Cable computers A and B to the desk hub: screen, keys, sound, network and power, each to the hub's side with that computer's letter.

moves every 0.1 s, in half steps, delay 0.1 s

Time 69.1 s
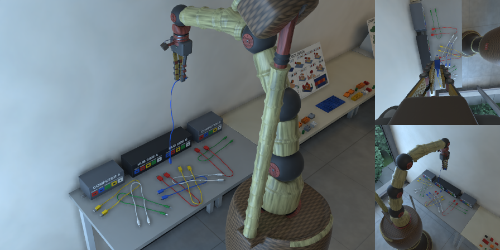C537 R496723624501600500558500419015e560635542

R453536481
R458538484501504502500
R491538500501514502500
R527534517499524503500
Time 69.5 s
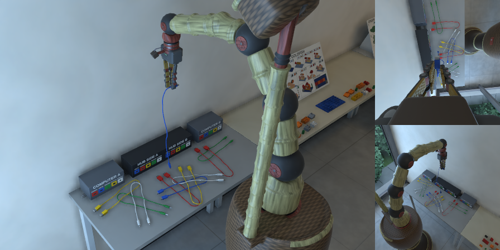C537 R486731621501600501557500418015e555637543

R537520519499520503500
hold
R506498499
hold
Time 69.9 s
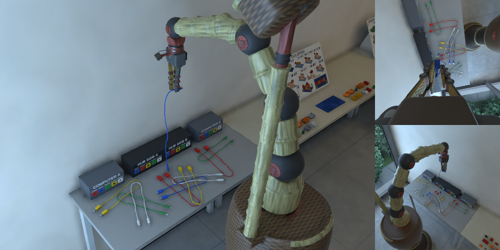C537 R491735624500600500548500412015e556638545

hold
hold
hold
R508494503
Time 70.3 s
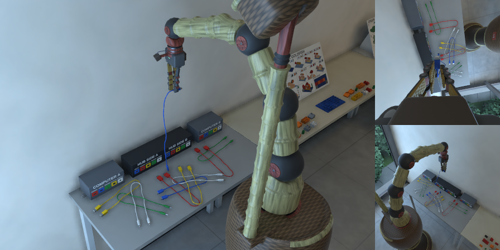C537 R490735624500600500548500412015e556638545

R508494503
R508496503
hold
hold
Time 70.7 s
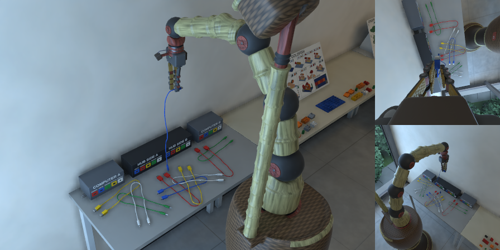C537 R491735625500600500548500412015e556638545

hold
R520510506500516500500
R540524515500532500500
R547530517500542500500
R543524514501542502500
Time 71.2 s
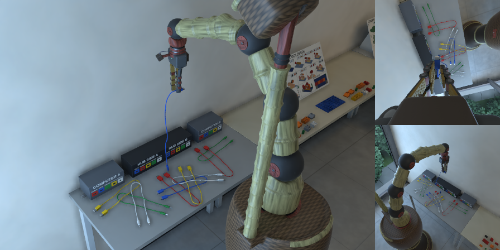C537 R494737626500600500539500408015e557638546

R538522507501540502500
R538524503500540500500
R538526501502540499500
R544532500500540500500
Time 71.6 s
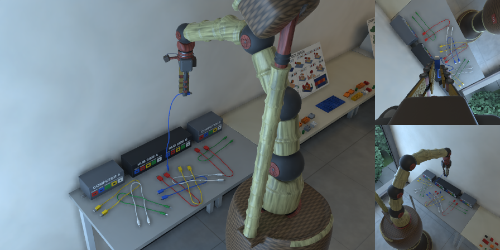C537 R502743628500600500511500401015e560638546

R550540495500540500500
R558548492500540500500
R568560486502532499500
R577572482500522500500
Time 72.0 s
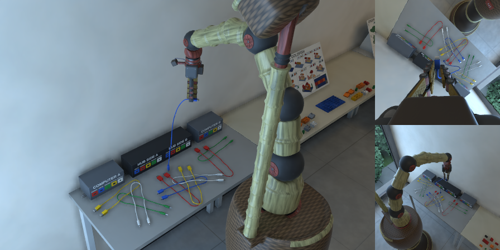C537 R511751628500600500483500402015e563638546

R583574479500502500500
R581572480500486500500e517504514
R572564484500470500500e514504518
R559554490502464499500e509508520
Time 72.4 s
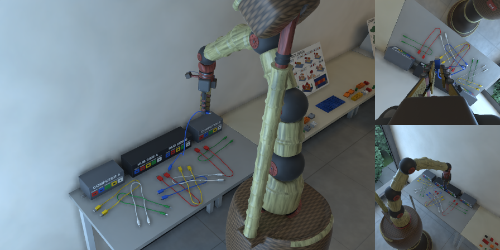C537 R526766624500600500478500402015e567638546

R550546494501460497500e507512521
R543538499501458497500e505514522
R538532501499458498500e506514524
R535530504500460500500e504514524
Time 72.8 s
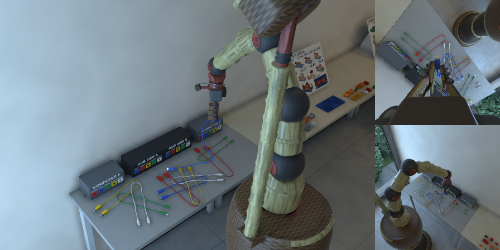C537 R537777623500600500505500400015e570639549

R533528505500460500500e504514524
R533528505500460500500e502514523
R532526508500460500500e502516525
R528524509502460499500e500516526
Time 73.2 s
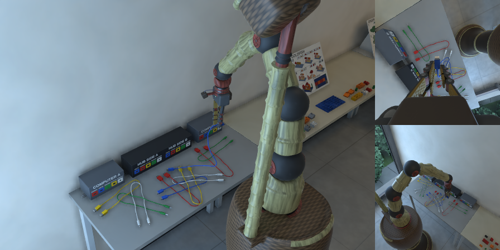C537 R543783624500600500533500405015e571641553

R525524513502458499500e500516526
R523524514500458500500e502518530
R522524515500460500500e498520531
R522524516502460499500
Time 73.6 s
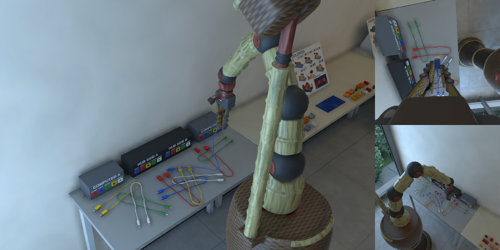C537 R548789627500600500558500419015e572644557

R521524517502460499500
R521522517500460500500
R517522519500460500500
R515524520502460499500
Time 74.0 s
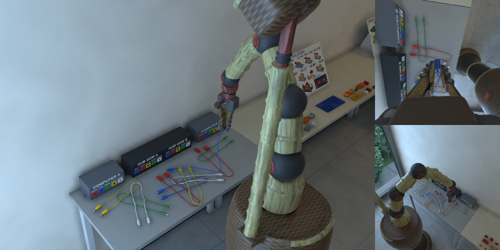C537 R552794631500600500578500438015e573647562

R512524523502458499500
R513524525502458499500
R511526526500460500500
R509526526500460500500
